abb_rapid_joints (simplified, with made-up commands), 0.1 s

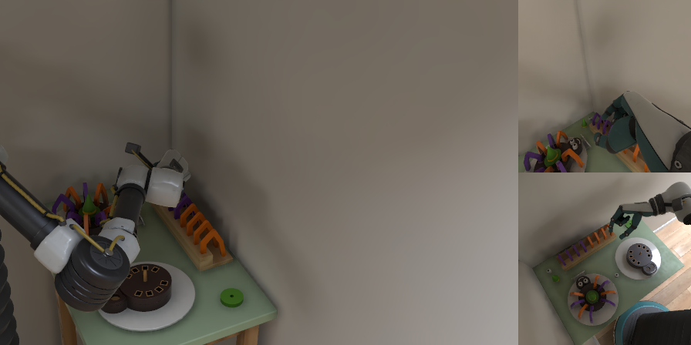R joints -16 62 121 69 -22 36, 456 -285 273, 27 69 -67, 95 -11 28, 16, tips 15 25 124, 15 67 125, 6 44 74, -10 40 66, -21 39 60. Torso joints 460. Base. Camera -668 -1060 1156, 77 35 -54, 45 -89 7
MoveAbsJ [-16.0,62.5,120.8,69.4,-21.7,35.9], v10, fine, tool0;
g_MoveTo 16.0;
Set_thumb [15.2,24.5,124.5];
Set_index [15.3,67.5,125.5];
Set_middle [6.1,43.6,73.8];
Set_ring [-9.6,40.3,65.9];
Set_little [-21.5,39.2,59.5];
Set_torso [459.8];
Set_base [0.0,0.0,0.0];

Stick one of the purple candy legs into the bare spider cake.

MoveAbsJ [-6.4,47.7,113.5,72.0,-30.2,15.8], v600, fine, tool0;
g_MoveTo 15.4;
Set_thumb [15.2,25.1,124.4];
Set_index [14.7,68.2,125.5];
Set_middle [5.9,43.6,74.1];
Set_ring [-9.7,40.5,65.8];
Set_little [-21.1,39.2,59.5];
Set_base [0.1,0.1,0.0];
